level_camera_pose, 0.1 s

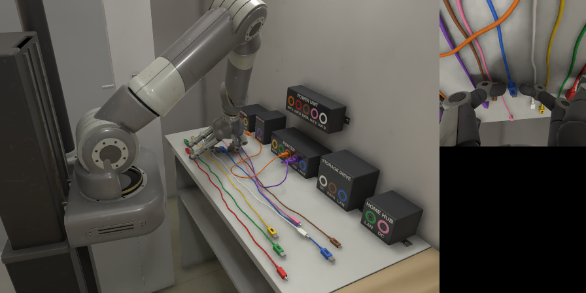R 15 642 1171, -12 94 33, -98 -5 -22, 24, tips 0 -25 157, 30 126 156, 0 23 160, -30 125 157. Camera 648, 0 47 88, 100 0 0
R504660543488594533402495478024t500500500i500500500m500500500r500500500

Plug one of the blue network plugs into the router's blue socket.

R504661543488594533402496478015t500504501i500499501m500495500r500500499
